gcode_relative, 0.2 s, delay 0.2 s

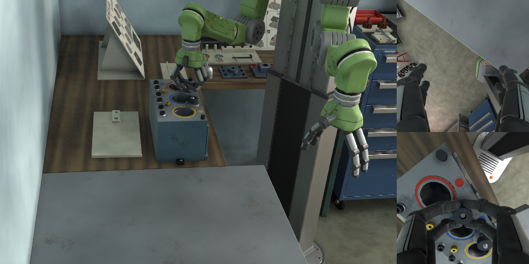R 285 -183 163, 0 0 -100, -44 90 0, 4, tips 18 -11 130, 18 9 131, -18 9 130, -18 -8 131. L 417 481 291, 0 0 -100, 0 -100 0, 126, tips 18 74 147, 18 -74 147, -18 -74 147, -18 74 147. Base. Camera 1465 1075 1017, -60 -61 -51, -74 68 6

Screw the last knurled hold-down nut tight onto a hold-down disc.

T1 G91 G1 X0.1 Y-1.1 Z0.0 A0.3 B0.1 C-22.6 S0.0
